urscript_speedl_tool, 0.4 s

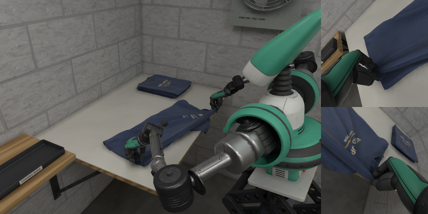R 333 717 1320, 0 100 -1, -83 1 56, 0, tips 16 40 125, 22 52 126, 2 55 129, -13 47 121, -27 49 110. L -92 728 894, 2 100 3, 80 0 -60, 0, tips 17 -40 124, 21 -55 126, 5 -53 125, -13 -47 122, -28 -49 109. Base. Camera 1563, 1 47 88, 100 -1 0

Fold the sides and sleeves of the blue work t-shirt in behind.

speedl(in_tool([-0.010, -0.048, 0.004, 0.03, -0.01, -0.01]), a=5) # right
rq_move(255) # right
set_thumb([0.000, 0.000, 0.000]) # right
set_index([0.000, 0.000, 0.000]) # right
set_middle([0.000, 0.000, 0.000]) # right
set_ring([0.000, 0.000, 0.000]) # right
set_little([0.000, 0.000, 0.000]) # right
speedl(in_tool([0.013, 0.034, -0.001, -0.01, 0.00, 0.02]), a=5) # left
rq_move(255) # left
set_thumb([0.000, 0.000, 0.000]) # left
set_index([0.000, 0.000, 0.000]) # left
set_middle([0.000, 0.000, 0.000]) # left
set_ring([0.000, 0.000, 0.000]) # left
set_little([0.000, 0.000, 0.000]) # left
set_base([0.000, 0.000, 0.000])
